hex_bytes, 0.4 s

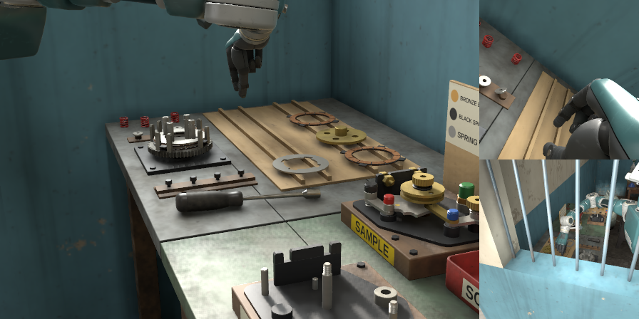R -11 310 1341, -1 99 12, -28 -11 95, 11, tips 15 28 124, 15 65 125, 6 43 74, -10 40 66, -21 39 60. Base. Camera 411, -1 33 94, 100 3 0

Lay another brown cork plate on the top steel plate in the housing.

3B49018C57C881C7DCE04800800800800800800800800800800800800800800800800800800
